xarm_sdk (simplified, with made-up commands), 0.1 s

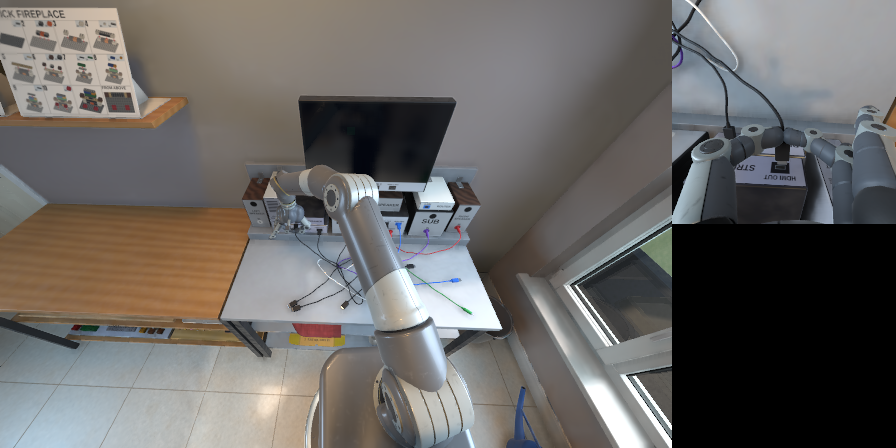R 698 314 139, 4 -1 -100, 6 100 0, 0, tips 0 -12 158, 30 104 173, 0 8 161, -30 95 176. Base. Camera 19 153 921, 68 -3 -74, -4 -100 0
arm.set_servo_cartesian([698.0, 313.5, 139.0, -179.8, 2.5, 176.7])
arm.set_gripper_position(0)
arm.move_thumb(0.0, -12.2, 158.3)
arm.move_index(30.3, 104.3, 172.6)
arm.move_middle(0.0, 8.4, 160.9)
arm.move_ring(-30.3, 94.7, 176.2)
base.move(0.0, 0.0, 0.0)

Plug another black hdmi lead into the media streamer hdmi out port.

arm.set_servo_cartesian([697.9, 313.6, 139.0, -179.8, 2.5, 176.8])
arm.move_thumb(0.0, 1.3, 149.4)
arm.move_index(30.3, 108.4, 169.7)
arm.move_middle(0.0, -13.5, 145.8)
arm.move_ring(-30.3, 94.6, 176.2)
base.move(0.2, 0.0, 0.0)
